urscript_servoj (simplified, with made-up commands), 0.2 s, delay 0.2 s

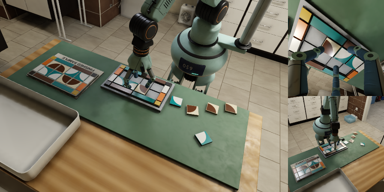R joints 19 24 107 4 41 63, 431 -159 915, 0 -1 -100, 9 -100 1, 68, tips 0 -43 146, 36 21 147, -36 21 146. Torso joints 260. Base. Camera 1034 91 1516, -65 -23 -72, -42 90 9
servoj([0.3387, 0.4115, 1.8688, 0.0659, 0.7133, 1.0997])
rq_move(132)
set_thumb([0.000, -0.043, 0.146])
set_index([0.036, 0.021, 0.147])
set_middle([-0.036, 0.021, 0.146])
set_torso([0.260])
set_base([0.000, 0.000, 0.0000])

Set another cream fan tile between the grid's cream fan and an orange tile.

servoj([0.0925, 0.3553, 1.9657, 0.0249, 0.6689, 1.2685])
rq_move(131)
set_middle([-0.036, 0.021, 0.147])
